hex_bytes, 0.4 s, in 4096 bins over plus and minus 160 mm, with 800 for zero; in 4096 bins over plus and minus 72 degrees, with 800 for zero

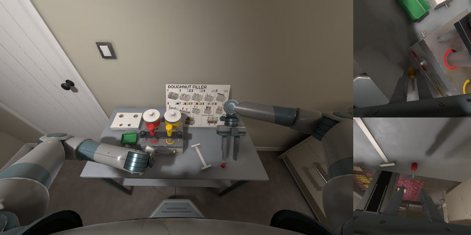R 271 590 242, -1 71 -70, 100 0 -2, 45. L -142 663 266, 1 91 41, 45 -36 81, 21. Base. Head 0 49. Camera 702, 0 75 66, 100 0 0

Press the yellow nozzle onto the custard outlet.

800800800800800800A6F6708AA7F27A58479B5FFF800800800800800
